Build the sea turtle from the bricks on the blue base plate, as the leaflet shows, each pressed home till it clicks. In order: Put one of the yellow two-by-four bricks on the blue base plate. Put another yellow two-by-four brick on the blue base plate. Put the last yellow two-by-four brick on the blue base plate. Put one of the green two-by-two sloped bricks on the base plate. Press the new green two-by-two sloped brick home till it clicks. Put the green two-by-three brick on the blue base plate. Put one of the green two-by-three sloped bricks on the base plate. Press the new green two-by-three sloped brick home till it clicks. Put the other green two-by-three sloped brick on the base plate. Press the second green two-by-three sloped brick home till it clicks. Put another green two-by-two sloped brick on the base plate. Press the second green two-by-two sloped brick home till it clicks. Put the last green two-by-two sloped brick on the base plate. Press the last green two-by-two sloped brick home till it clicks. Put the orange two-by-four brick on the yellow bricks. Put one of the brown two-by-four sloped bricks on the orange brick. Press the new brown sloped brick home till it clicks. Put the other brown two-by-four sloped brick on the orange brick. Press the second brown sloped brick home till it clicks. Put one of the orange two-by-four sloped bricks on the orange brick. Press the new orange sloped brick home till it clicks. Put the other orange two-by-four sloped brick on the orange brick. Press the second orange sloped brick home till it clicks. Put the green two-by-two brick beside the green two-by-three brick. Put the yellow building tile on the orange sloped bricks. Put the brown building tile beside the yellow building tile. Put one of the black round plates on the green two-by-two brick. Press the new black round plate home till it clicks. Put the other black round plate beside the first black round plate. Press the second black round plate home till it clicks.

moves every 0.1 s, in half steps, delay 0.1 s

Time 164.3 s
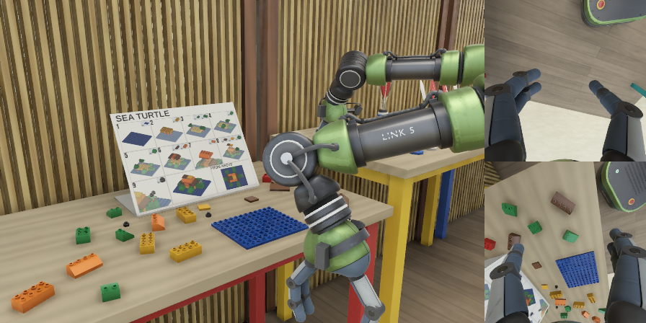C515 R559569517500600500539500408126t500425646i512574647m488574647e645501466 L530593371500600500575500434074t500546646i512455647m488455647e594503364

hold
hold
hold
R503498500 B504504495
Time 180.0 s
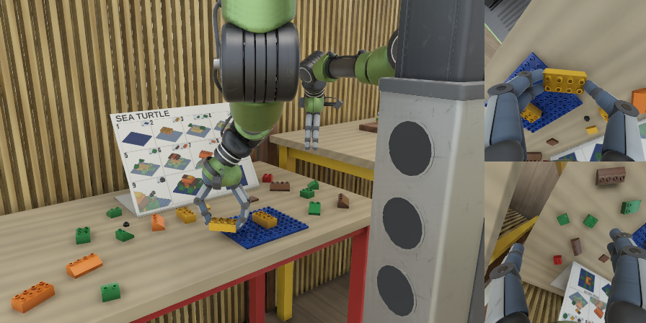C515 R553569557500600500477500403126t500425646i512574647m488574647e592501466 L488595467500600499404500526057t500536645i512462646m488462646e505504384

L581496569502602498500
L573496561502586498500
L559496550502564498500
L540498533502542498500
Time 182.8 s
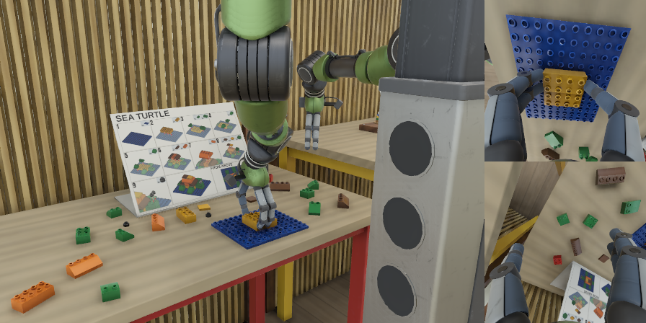C515 R554569557500600500477500403126t500425646i512574647m488574647e592501466 L505602483501600499443501582057t500536644i512462646m488462646e504505394

L500536484
hold
hold
hold
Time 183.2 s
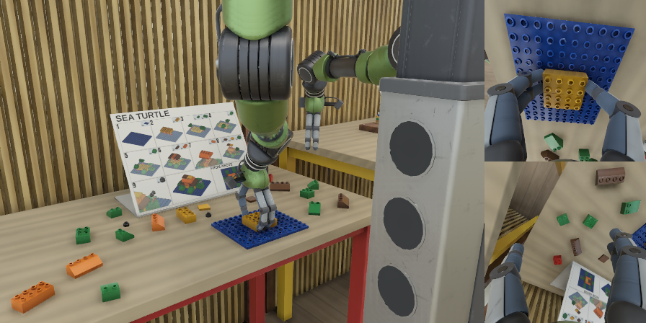C515 R554569557500600500477500403126t500425646i512574647m488574647e592500466 L505603483501600499442502582057t500536644i512463646m488463646e505505395

L500516492t500472493i500522496m500522496
L501502496t500490499i500508500m500508500
L500496498t500501500i500499500m500499500
L500488500t500502500i500498500m500498500
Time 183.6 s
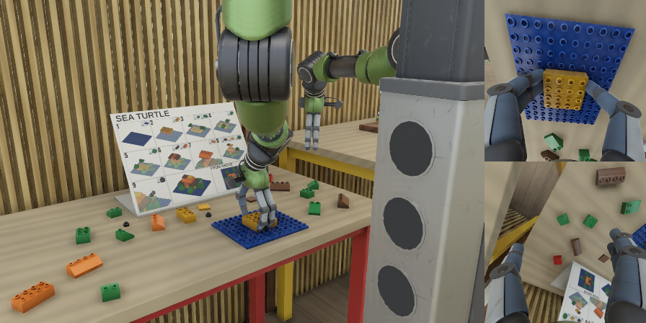C515 R554569557500600500477500403126t500425646i512574647m488574647e592501466 L505603483501600498442502581058t500537644i512462646m488462646e504505395

L492470500t500503500i500497500m500497500
L476452507500502500500t500503500i500497500m500497500
L434448520502504500500t500507501i500494500m500494500
L389458537502506500500i500496500m500496500
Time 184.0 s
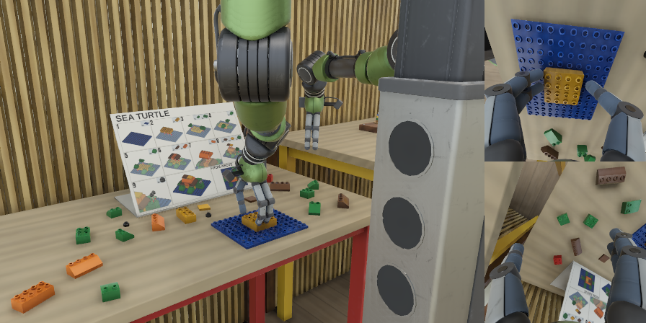C515 R554569557500600500477500403126t500425646i512574647m488574647e592501466 L503598484501600497442503582065t500541644i512459646m488459646e504505393

L354476550502508502500t500504501
L338488557503508503500i500499501m500499501
L338496557503508503500
L350498551503508503500t500500501
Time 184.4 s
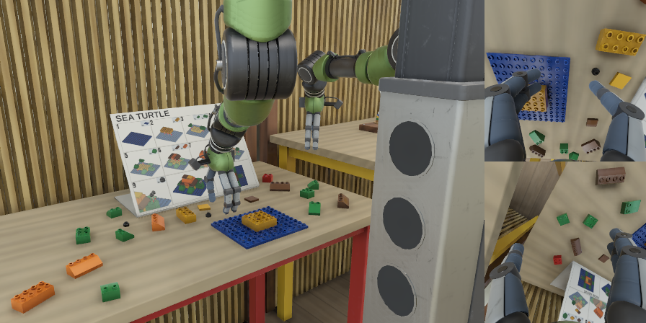C515 R554569557500600500477500403126t500425646i512574647m488574647e592501466 L481594492501600498446502584074t500546645i512455646m488455646e505505398

L379498539
L412498528
L450498514502502502500
L476498507
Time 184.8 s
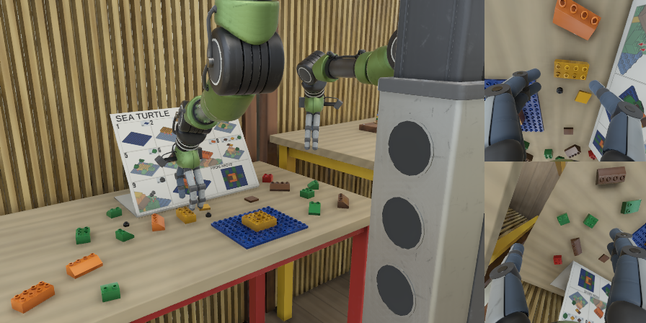C515 R553569557500600500477500403126t500425646i512574647m488574647e592501466 L461594498500600499448501586074t500546646i512455647m488455647e500504409

hold
hold
hold
hold
L502514498
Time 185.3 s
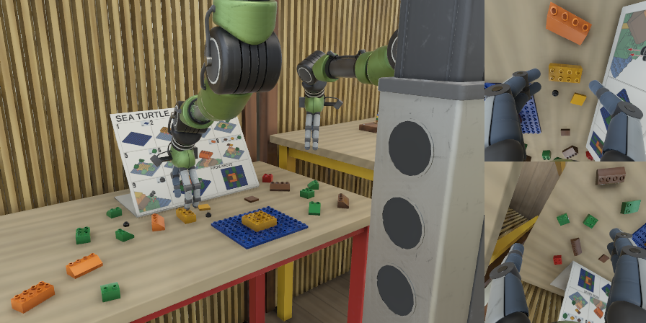C515 R553569557500600500477500403126t500425646i512574647m488574647e592501466 L459594499500600500449500586074t500546646i512455647m488455647e499504411

L504530499
L504542499
L504544499502500500500
L502536498
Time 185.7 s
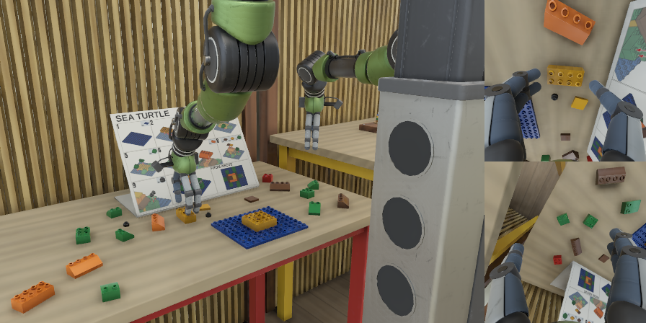C515 R553569557500600500477500403126t500425646i512574647m488574647e592501466 L460599499500600499449500586074t500546646i512455647m488455647e499504412

L502526498
L500516498
hold
hold
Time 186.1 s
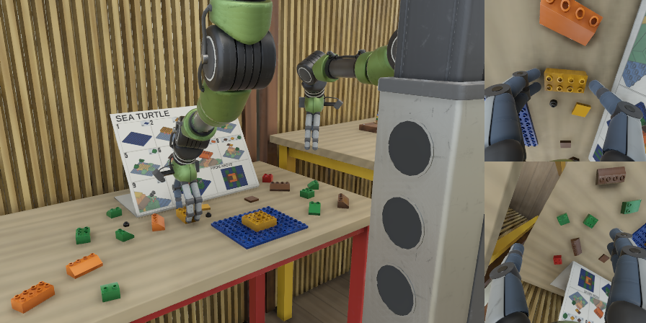C515 R553569557500600500477500403126t500425646i512574647m488574647e592501466 L460603499500600500449500586074t500546646i512455647m488455647e498503415

hold
hold
Lt500495500i500505500m500505500
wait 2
Lt500495500i500505500m500505500
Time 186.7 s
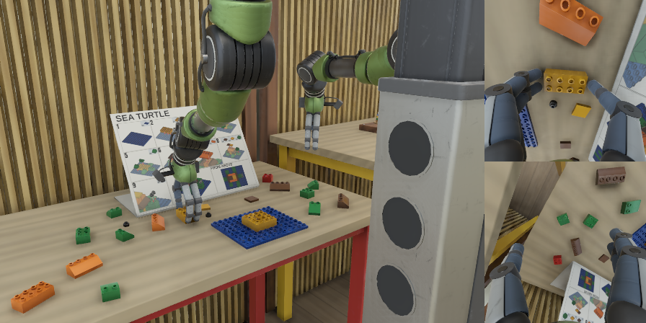C515 R553569557500600500477500403126t500425646i512574647m488574647e592501466 L460603499500600500449500586068t500543646i512458647m488458647e497503415

Lt500495500i500505500m500505500
Lt500495500i500505500m500505500
Lt500499500i500501500m500501500
Lt500485497i500511498m500511498
Lt500471492i500521496m500521496
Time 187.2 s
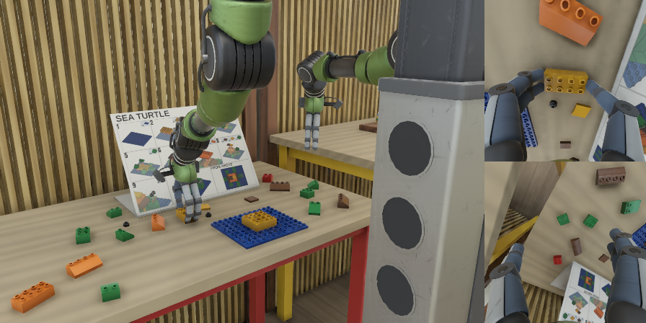C515 R553569557500600500477500403126t500425646i512574647m488574647e592501466 L460603499500600500449500586061t500539646i512461647m488462647e497503415

Lt500462486i500530492m500529492
Lt500464487m500529492
Lt500464487i500532491m500532491
L507490495
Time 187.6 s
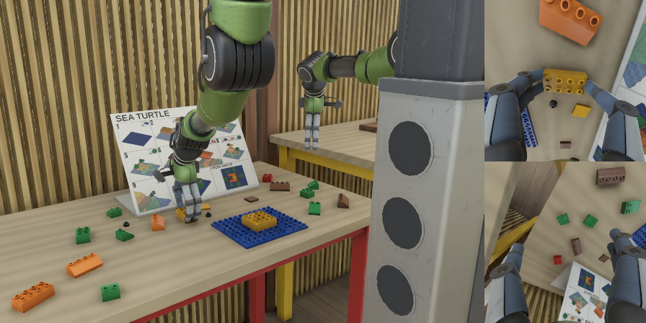C515 R553569557500600500477500403126t500425646i512574647m488574647e592501466 L460603499500600500449500586057t500536644i512462647m488462647e497503415

L519476488500498500500m500532492
L547464471
L583460451500496500500
L613462433500494500500
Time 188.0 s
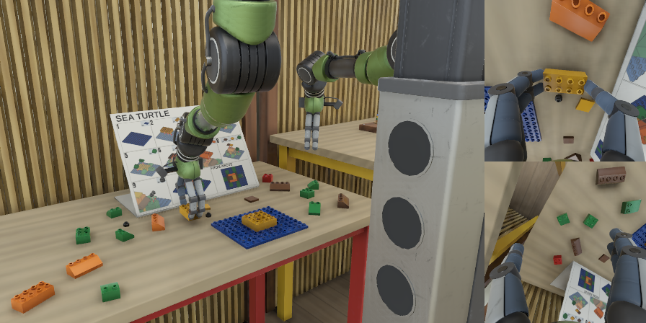C515 R553569558500600500477500403126t500425646i512574647m488574647e592501466 L464600497500600500448500585057t500536645i512462647m488462647e499504411

L632466422500492500500
L634472421500492500500
L627478426500492498500
L606488437500494498500
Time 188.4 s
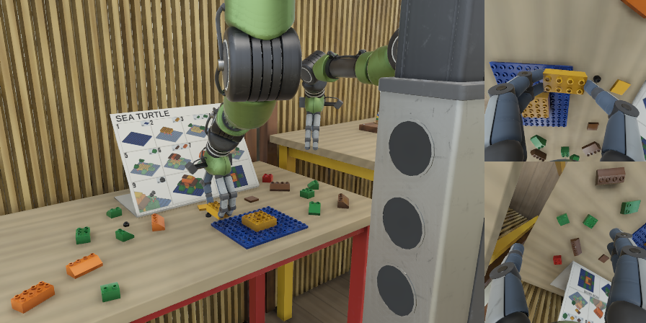C515 R554569557500600500477500403126t500425646i512574647m488574647e592501466 L485594485499600500445499583057t500536645i512462647m488462647e505505393

L578500454
L549508472
hold
hold
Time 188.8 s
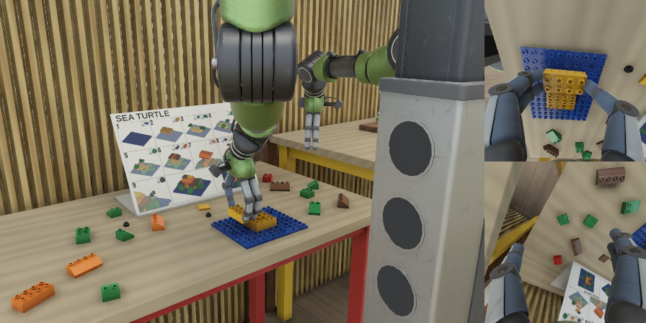C515 R553569557500600500477500403126t500425646i512574647m488574647e592501466 L497594478500600501443499582057t500536645i512462647m488462647e504504384

hold
hold
L502506498498498498500
L502514500
L503524503
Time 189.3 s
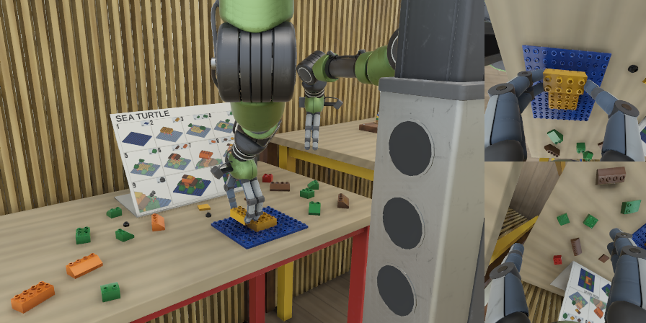C515 R553569557500600500477500403126t500425646i512574647m488574647e592501466 L498595477501600500443500582057t500536645i512462647m488462647e504504384

L505528505498500500500
L505526505
L504522501
L502516498
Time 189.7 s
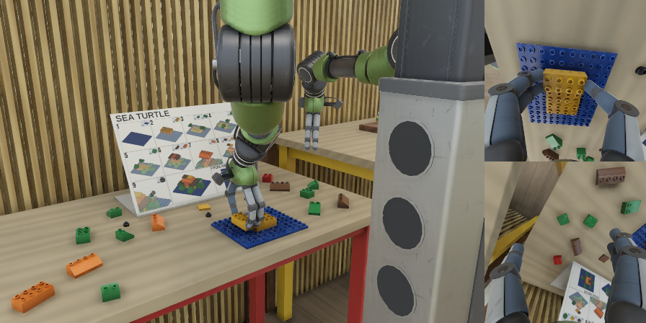C515 R553569557500600500477500403126t500425646i512574647m488574647e592501466 L499600478501600499442502582057t500536645i512462647m488462647e504504387

L500510498
hold
L500502500
hold
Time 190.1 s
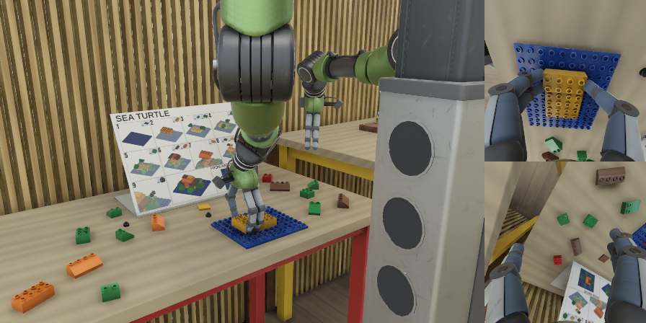C515 R554569557500600500477500403126t500425646i512574647m488574647e592501466 L499601478501600499442501582057t500536644i512462647m488462647e504505388

hold
L500500500
L500498500
hold
L498498500
L500500500
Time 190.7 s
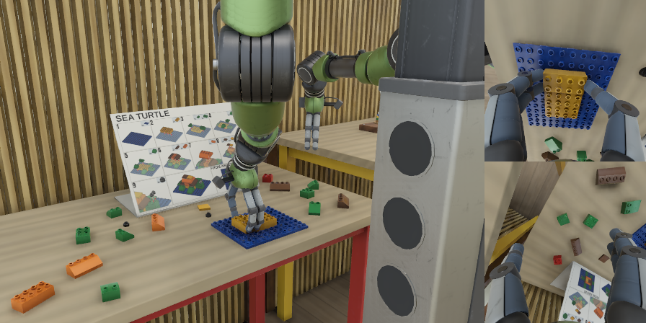C515 R553569557500600500477500403126t500425646i512574647m488574647e592501466 L499601479501600499442502582057t500536644i512462647m488462647e504505388

L500502498
hold
L500502498
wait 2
L501510496
L500518492
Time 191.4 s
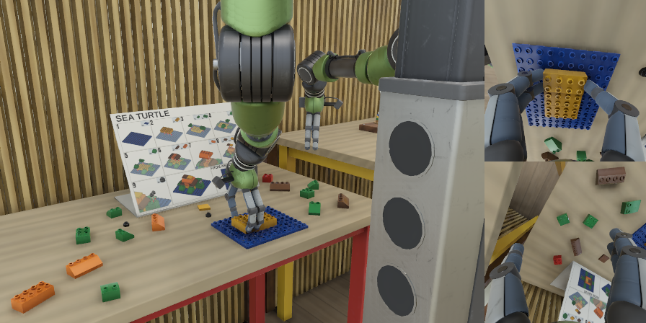C515 R554569557500600500477500403126t500425646i512574647m488574647e592501466 L499601479501600499442501582057t500536644i512462647m488462647e504505389

L500526490498500500500
L499532485
L499536485496500499500i500531492m500531492
L500536484
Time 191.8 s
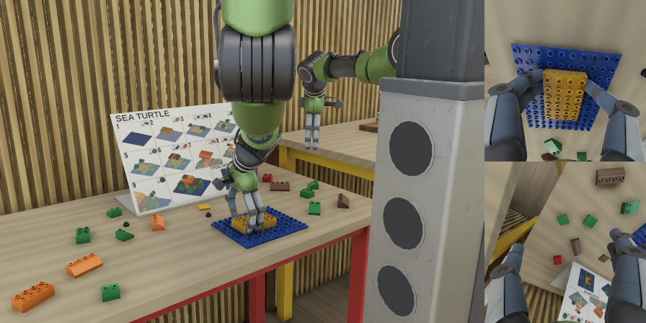C515 R554569557500600500477500403126t500425646i512574647m488574647e592501466 L499603479501600499442501582057t500536644i512462646m488462646e504505389

hold
hold
hold
L500516490t500472493i500523496m500523496
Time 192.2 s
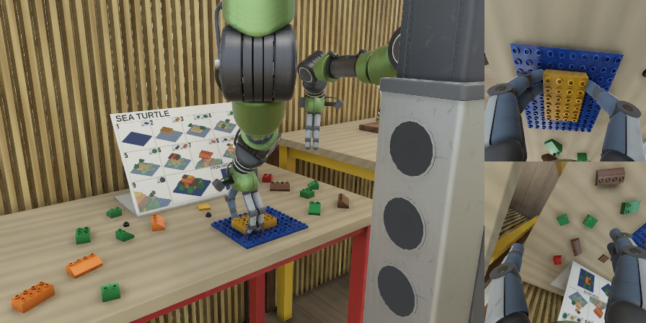C515 R554569557500600500477500403126t500425646i512574647m488574647e592500466 L499603479501600499443502582057t500537644i512463646m488463646e504505390

L501502496t500490499i500508500m500508500
L500494498t500501500i500499500m500499500
L500488498t500502500i500498500m500498500
L495472497500498500500t500503500i500497500m500497500
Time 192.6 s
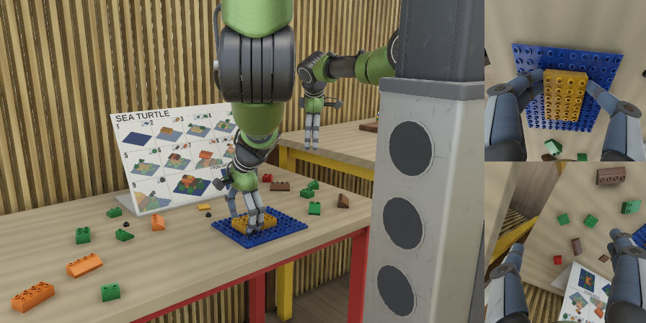C515 R553569558500600500477500403126t500425646i512574647m488574647e592501466 L499602479501600498442503582060t500539644i512461646m488461646e504505390

L480454496500496500500t500503500i500497500m500497500
L437450490500488500500t500507501i500494500m500494500
L392458489500480500500t500506501i500495500m500495500
L356474485502470500500t500504501
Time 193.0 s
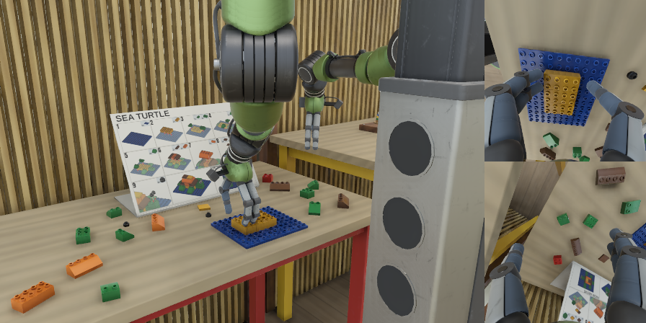C515 R554569557500600500477500403126t500425646i512574647m488574647e592501466 L493596478502600498440503580070t500544644i512457646m488457646e505505387

L339488485502466502500
L334498484502462502500
L332502483501462504500
L330502483501462504500
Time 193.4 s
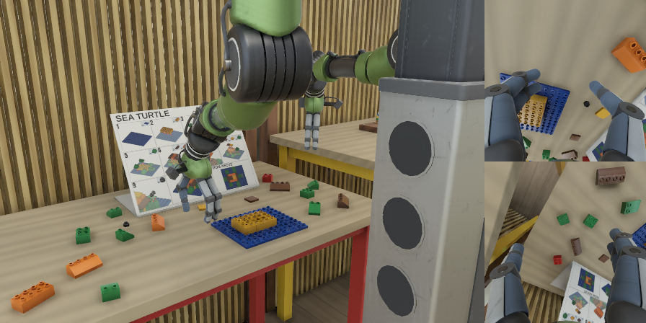C515 R553569557500600500477500403126t500425646i512574647m488574647e592501466 L468594476502600499426503567074t500546645i512455646m488455646e508505389

L332502481501462504500
L340502481501466504500
L352502484501470504500
L382502486499478504500
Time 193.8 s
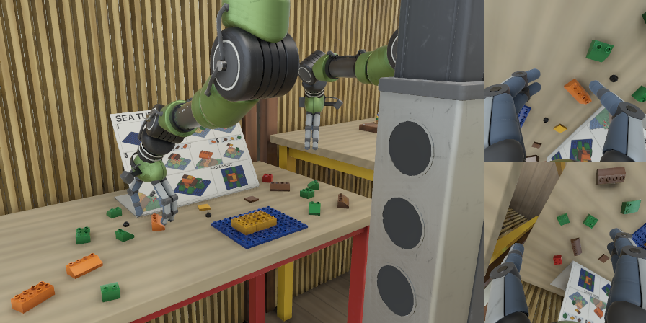C515 R553569557500600500477500403126t500425646i512574647m488574647e592501466 L441595473501600500414501550075t500546645i512455646m488455646e504505399

L414500491500484502500
L452498494
L478498497
hold
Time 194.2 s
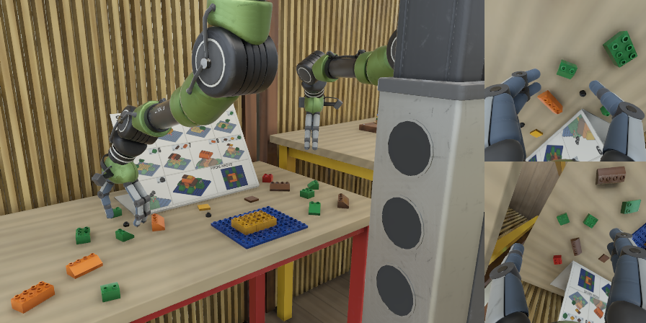C515 R553569557500600500477500403126t500425646i512574647m488574647e592501466 L427595472501600500410501543075t500546645i512455646m488455646e497504406

hold
hold
hold
L500502498t500491501i500509501m500509501
L500506498500502502500t500487501i500513501m500513501
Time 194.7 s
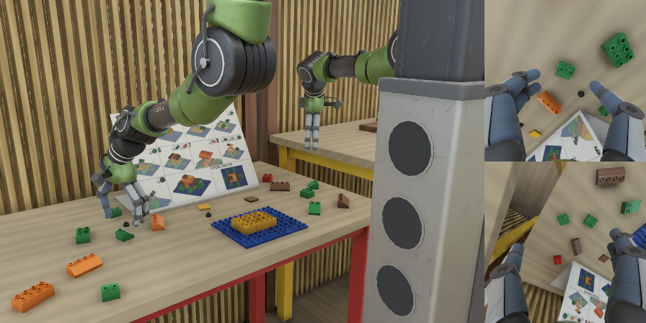C515 R553569557500600500477500403126t500425646i512574647m488574647e592501466 L427595472500600500409500542074t500546645i512455646m488455646e496504406

L502508498t500488500i500512500m500512500
L502508498t500496499i500503499m500503499
L502508498t500484497i500512498m500512498
L502508498t500496500i500503500m500503500
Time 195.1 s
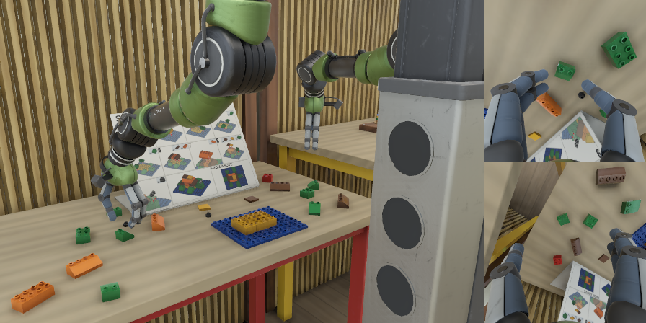C515 R553569557500600500477500403126t500425646i512574647m488574647e592501466 L427596472500600500410500543051t500534645i512466646m488466646e496504407

L500508498t500484496i500513498m500513498
L500508498t500505501i500499501m500499501
L500508498
L502510498m500495501
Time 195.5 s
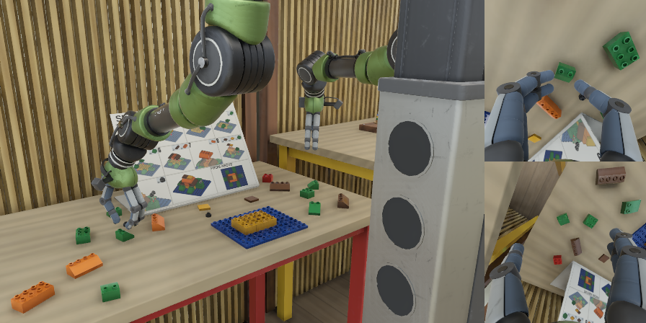C515 R553569557500600500477500403126t500425646i512574647m488574647e592501466 L427598472500600500410500543034t500525644i512474646m488474646e496504407

L502520498
L502530500
L502532498i500499500
L502526498
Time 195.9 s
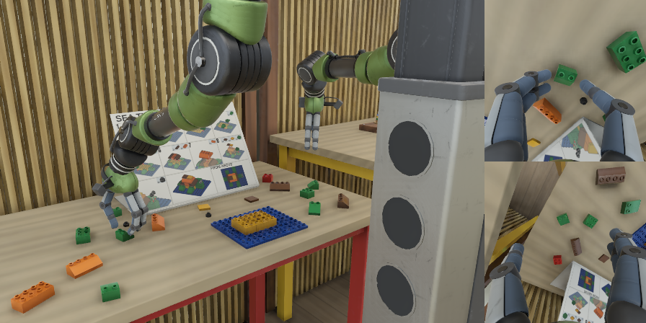C515 R553569557500600500477500403126t500425646i512574647m488574647e592501466 L427601472500600500410500543044t500531645i512471647m488470646e495504408

hold
L500504500502500500500
hold
hold
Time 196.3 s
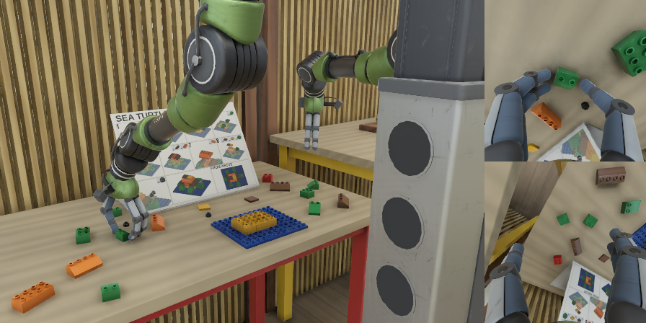C515 R553569557500600500477500403126t500425646i512574647m488574647e592501466 L427604472500600500410500543044t500531645i512470647m488470646e493503410

hold
Lt500492500i500509500
Lt500491500i500514500
Li500512500
hold
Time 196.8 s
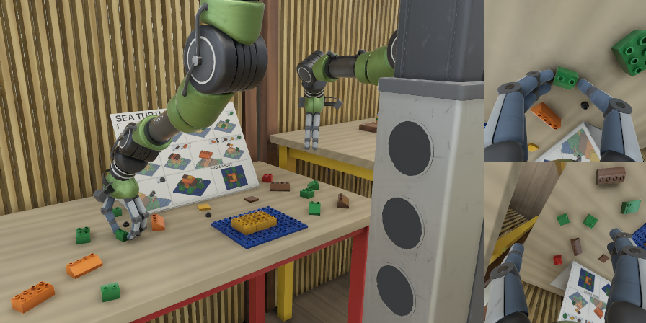C515 R553569557500600500477500403126t500425646i512574647m488574647e592501466 L427604472500600500410500543035t500526645i512477647m488470646e493503410

Lt500497500i500507499
Lt500495500i500510498
Lt500493500i500513497
Lt500492499i500515495
Lt500491498i500517494
Lt500490497i500519493
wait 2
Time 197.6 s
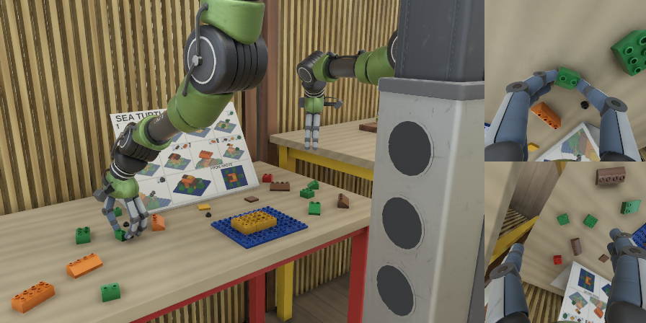C515 R553569557500600500477500403126t500425646i512574647m488574647e592501466 L427604472500600500410499543030t500523646i512482648m488470646e493503410

L500498498
L502492498
L509478498500492500500
L519464498500480500500
L543458499500454500500
L566462498500428500500
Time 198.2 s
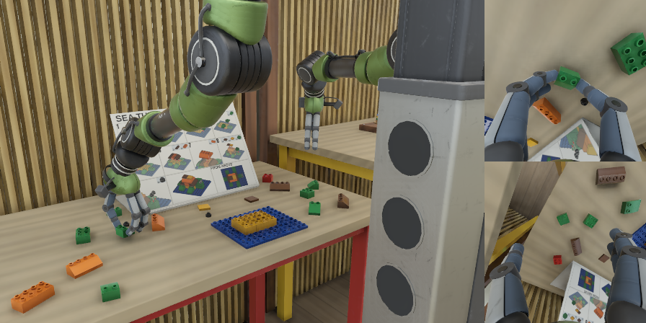C515 R553569557500600500477500403126t500425646i512574647m488574647e592501466 L428601472500600500407500537030t500524646i512482648m488470646e495504408

L580472499500406500500
L584482500500394502500
L582490502500390502500
L580494501500388500500
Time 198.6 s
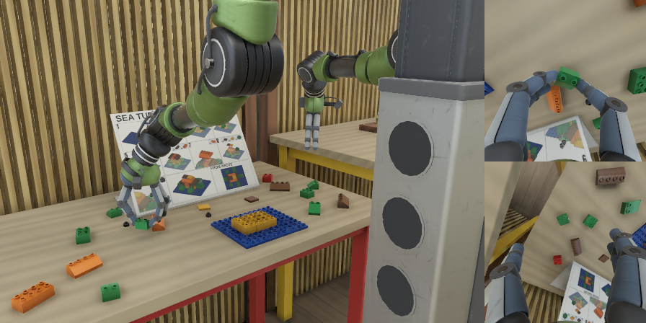C515 R554569557500600500477500403126t500425646i512574647m488574647e592501466 L441596472500600500401500487030t500524646i512482648m488470646e499504406

L578496501500388500500
L576498500498388498500
L576498500498390498500
L576498500498390498500
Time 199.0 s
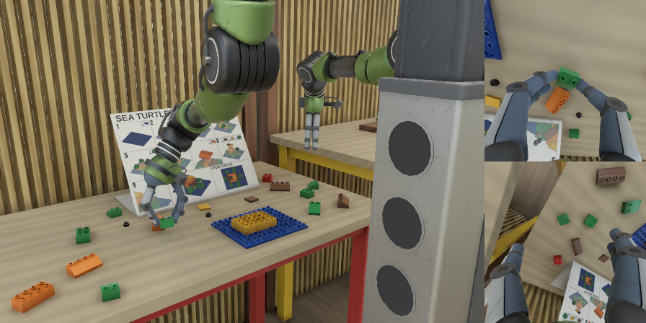C515 R553569557500600500477500403126t500425646i512574647m488574647e592501466 L453596472499600501427500431030t500524646i512482648m488470646e499504411

L576498498498390498500
L576498498498388498500
L578498499498388498500
L580498499500388498500
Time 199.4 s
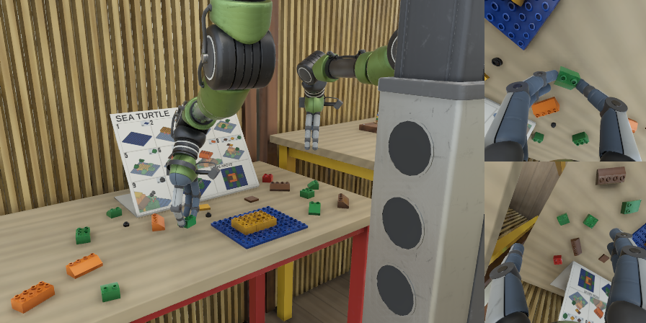C515 R553569557500600500477500403126t500425646i512574647m488574647e592501466 L465596472499600500481500402030t500524646i512482648m488470646e498503416

L582498500501390496500
L584498500501390496500
L586498500501396496500
L584498500501404496500
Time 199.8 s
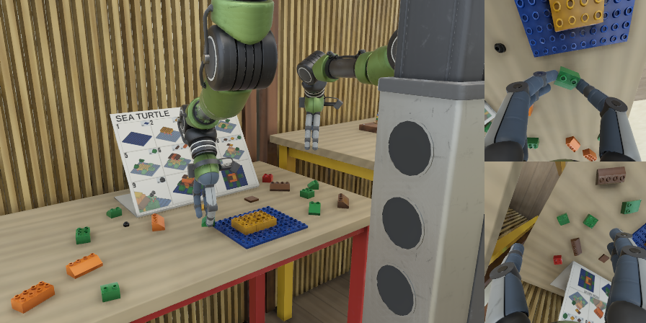C515 R553569557500600500477500403126t500425646i512574647m488574647e592501466 L478596472499600499542500409030t500524646i512482648m488470646e498503415

L572500499501424496500
L555498500503446497500
L535500499502468498500
hold
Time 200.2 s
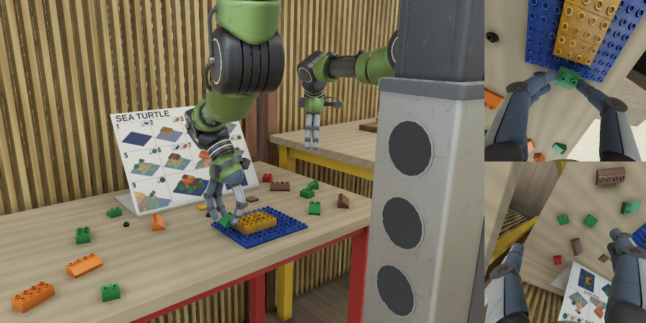C515 R554569557500600500477500403126t500425646i512574647m488574647e592501466 L490595472500600499575500433030t500524646i512482648m488470646e501504410

L506500499500494498500
hold
hold
hold
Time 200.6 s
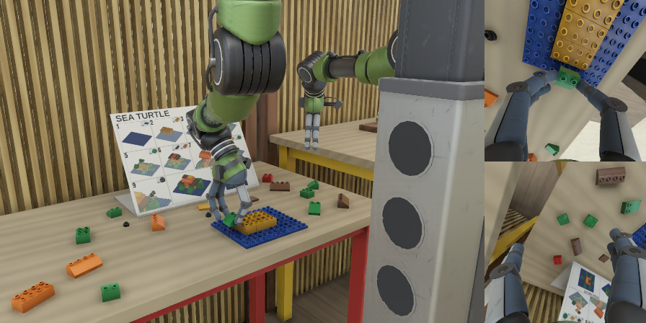C515 R553569557500600500477500403126t500425646i512574647m488574647e592501466 L491596472500600499578499437030t500524646i512482648m488470646e501504409

L500506502500498498500
L501512504500494498500
L503520507
L503524505
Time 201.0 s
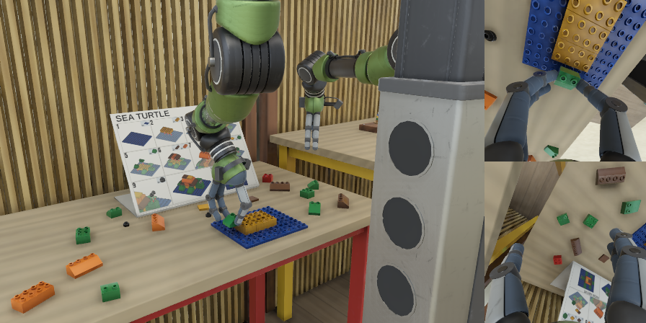C515 R553569557500600500477500403126t500425646i512574647m488574647e592501466 L491597473501600499579499438030t500524646i512482648m488470646e501504410

L503522503500498500500
L504518501
L502512498
L502510498
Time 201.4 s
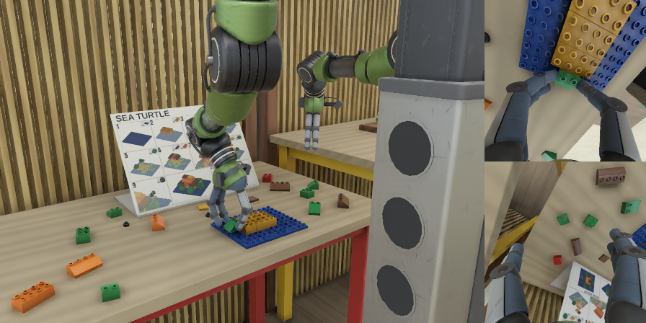C515 R553569557500600500477500403126t500425646i512574647m488574647e592501466 L491601474501600499579499439030t500524646i512482648m488470646e500504412

hold
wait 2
Lt500499499i500502499
Li500501500
Lt500501500i500499500m500499500
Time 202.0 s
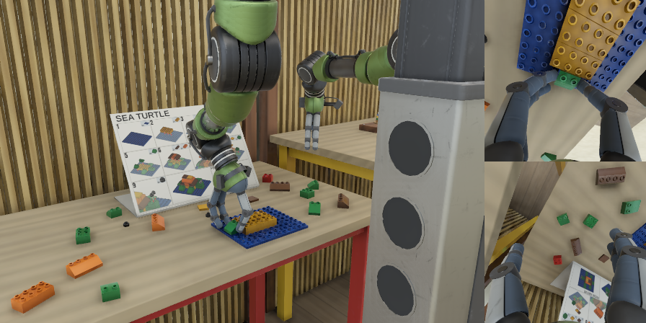C515 R553569557500600500477500403126t500425646i512574647m488574647e592501466 L491602474501600499579499439032t500525646i512481648m488470646e500504413

L500496498t500501500i500499500m500497500
L500482498502504500500t500503500i500497500m500496500
L500468498502508502500t500504500i500496500m500495500
L498462502t500505500i500491499
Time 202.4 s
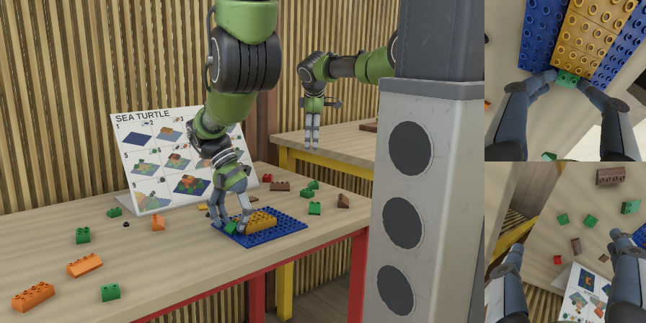C515 R553569557500600500477500403126t500425646i512574647m488574647e592501466 L491600474501600500579499439037t500527646i512479648m488467646e500504412

L495468505t500503499m500499500
L486478517i500495499m500503500
L478490526t500500499m500506500
L475498529
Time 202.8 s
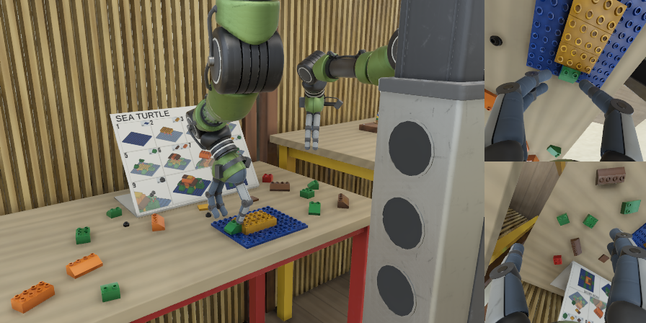C515 R554569557500600500477500403126t500425646i512574647m488574647e592501466 L490595475500600500577500436044t500530645i512471647m488467646e501504411

L478506524m500504500
L486510515
L495514505
L500516498502500502500
